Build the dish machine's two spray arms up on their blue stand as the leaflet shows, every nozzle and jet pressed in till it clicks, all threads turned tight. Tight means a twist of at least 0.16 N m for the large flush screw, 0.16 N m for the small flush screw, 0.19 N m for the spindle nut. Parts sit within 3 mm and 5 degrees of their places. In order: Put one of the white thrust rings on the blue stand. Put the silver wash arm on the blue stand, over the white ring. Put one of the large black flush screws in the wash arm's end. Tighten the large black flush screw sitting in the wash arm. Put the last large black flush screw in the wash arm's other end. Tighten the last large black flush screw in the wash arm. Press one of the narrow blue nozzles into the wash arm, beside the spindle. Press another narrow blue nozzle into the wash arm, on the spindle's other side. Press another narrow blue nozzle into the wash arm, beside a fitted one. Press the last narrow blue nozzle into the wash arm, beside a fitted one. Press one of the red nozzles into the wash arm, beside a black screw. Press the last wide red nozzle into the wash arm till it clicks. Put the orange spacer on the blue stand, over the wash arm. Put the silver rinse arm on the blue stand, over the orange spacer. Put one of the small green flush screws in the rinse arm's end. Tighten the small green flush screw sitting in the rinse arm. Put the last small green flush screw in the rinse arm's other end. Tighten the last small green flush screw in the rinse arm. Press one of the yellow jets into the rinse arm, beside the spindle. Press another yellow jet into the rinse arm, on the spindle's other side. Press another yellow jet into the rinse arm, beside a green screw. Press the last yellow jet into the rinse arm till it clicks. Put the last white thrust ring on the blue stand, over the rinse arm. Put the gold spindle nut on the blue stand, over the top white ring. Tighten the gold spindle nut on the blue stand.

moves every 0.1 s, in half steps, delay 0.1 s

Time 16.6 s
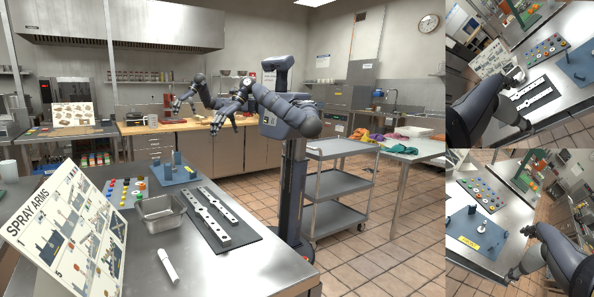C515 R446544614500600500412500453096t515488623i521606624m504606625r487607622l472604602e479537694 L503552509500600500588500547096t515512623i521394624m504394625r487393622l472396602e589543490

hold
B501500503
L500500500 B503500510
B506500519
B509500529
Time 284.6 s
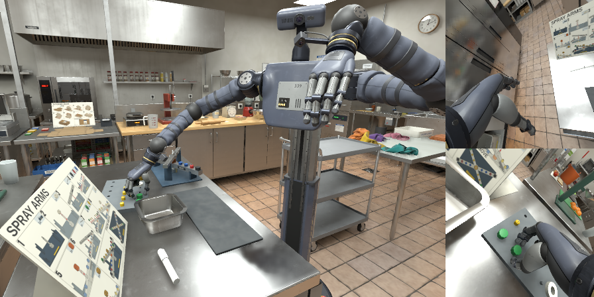C515 R413616488500600500419500441031t515523624i524569625m506570625r490540566l479539560e463538570 L552517379500600500560500580096t515512623i521394624m504394625r487393622l472396602e638508398

hold
hold
R499500498t500505500i500497501m500495500r500499500
R498500497
Rt500505500i500496500m500495500
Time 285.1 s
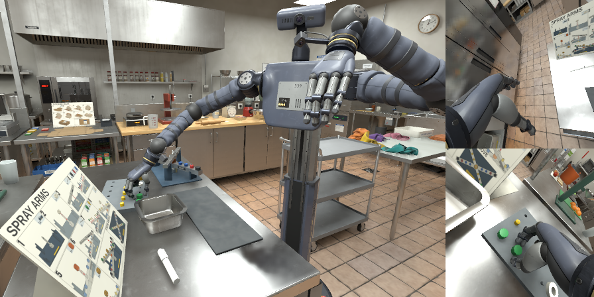C515 R412617488500600500419500441027t515526625i524569626m506567625r490540566l479539560e463538570 L552517379500600500560500580096t515512623i521394624m504394625r487393622l472396602e638508398

Rt500505500i500494500m500495500
Rt500499500i500494500m500495500
Rt500499500i500495500m500495500
Ri500494500m500497500
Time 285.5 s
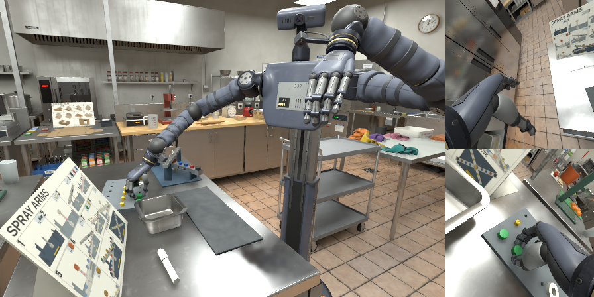C515 R412616488500600500419500441021t515527625i524563626m506562626r490540566l479539560e463538570 L552517379500600500560500580096t515512623i521394624m504394625r487393622l472396602e638508398

Ri500494500m500501500
Ri500494500m500501500
Rt500509498i499498499m500496499r500500499l500500499
Rt501516496i499496497m500493497r500500497l501500497
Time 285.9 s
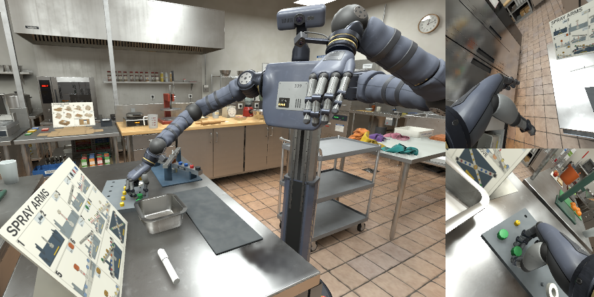C515 R412616487500600500419500441021t515525625i524559626m506562626r490540566l479539560e463538570 L552517379500600500560500580096t515512623i521394624m504394625r487393622l472396602e638508398

Rt501513497i499497498m500494498
Rt502513497i499494498r500500497
Rm499494498r500500497l501500497
R501486502r500500497
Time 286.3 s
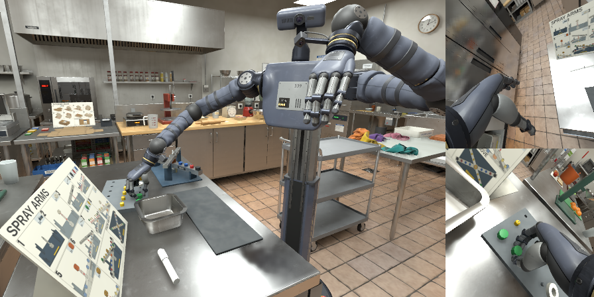C515 R412617488500600500419500441018t515528624i524560626m507560625r490540563l479539557e463538570 L552517379500600500560500580096t515512623i521394624m504394625r487393622l472396602e638508398

R501464502r500500497
R507448517500496500500r500500497l500500498
R518442543500492500500
R527444564500490500500t501514496i498493497r500501498l500501498
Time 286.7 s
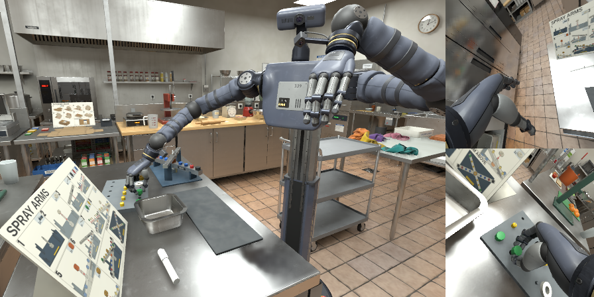C515 R414607492500600500421500439017t515528624i524560626m506560625r491540559l479539553e463530577 L552517379500600500560500580096t515512623i521394624m504394625r487393622l472396602e638508398

R533448575500488500500t501515496i498492497m500493497
R535450578499486498500t501517495i498491497r499501498
R537450577500486497500t501518495m500492496r499501499l500501499
R535450578500486497500r499501499
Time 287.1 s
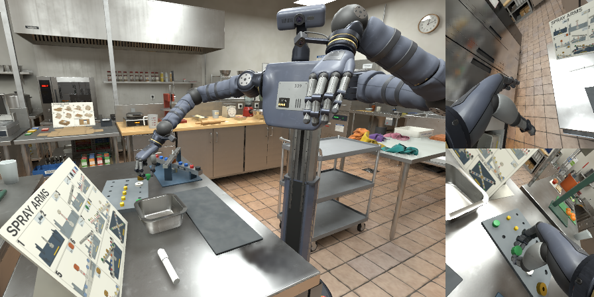C515 R420595509500600500427500432017t515528624i524560625m506560625r490541557l479540552e465509591 L552517379500600500560500580096t515512623i521394624m504394625r487393622l472396602e638508398

R536454580499486498500
R537460581500486500500
R538468583502484499500r500501499l500501499e534400518
R534474576500486497500e534418513
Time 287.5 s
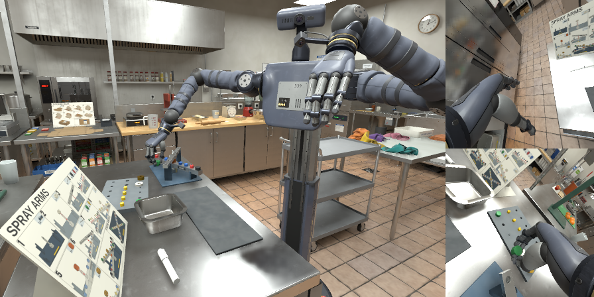C515 R427587524499600500434500425017t515528624i524560625m506560625r490541557l479541552e471485598 L552517379500600500560500580096t515512623i521394624m504394625r487393622l472396602e638508398

R527480564499490498500e529432507
R521488544500492500500e517456500
Re506480498
R502500503
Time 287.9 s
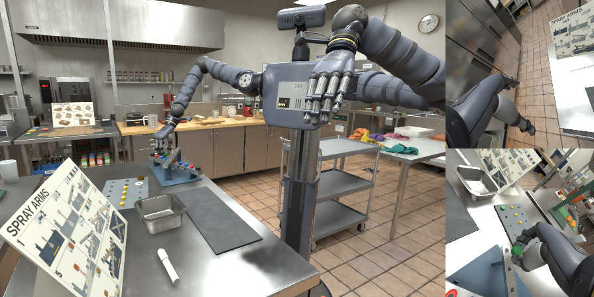C515 R432583536499600500440500420017t515528624i524560625m506560625r490542556l478542551e475476599 L552517379500600500560500580096t515512623i521394624m504394625r487393622l472396602e638508398

hold
hold
R500502500
R500506497
